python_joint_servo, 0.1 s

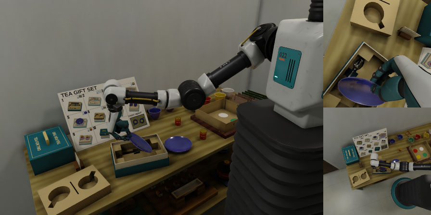R joints 49 8 51 5 -101 -9, 537 -307 140, -61 -4 -79, 79 5 -62, 0, tips 15 40 124, 24 53 124, 7 53 124, -10 43 56, -22 42 51. Torso joints 437. Base. Camera 578 535 673, -20 -88 -43, -97 24 -3
arm.servo_j([0.852, 0.135, 0.892, 0.085, -1.762, -0.156])
arm.gripper.move(0.000)
arm.move_thumb(0.015, 0.040, 0.124)
arm.move_index(0.024, 0.053, 0.124)
arm.move_middle(0.007, 0.053, 0.124)
arm.move_ring(-0.010, 0.043, 0.056)
arm.move_little(-0.022, 0.042, 0.051)
torso.move(0.437)
base.move(0.000, 0.000, 0.000)

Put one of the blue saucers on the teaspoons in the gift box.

arm.servo_j([0.847, 0.132, 0.825, 0.083, -1.686, -0.170])
arm.move_thumb(0.019, 0.064, 0.113)
arm.move_index(0.022, 0.044, 0.120)
arm.move_middle(0.006, 0.046, 0.121)
arm.move_little(-0.021, 0.041, 0.051)
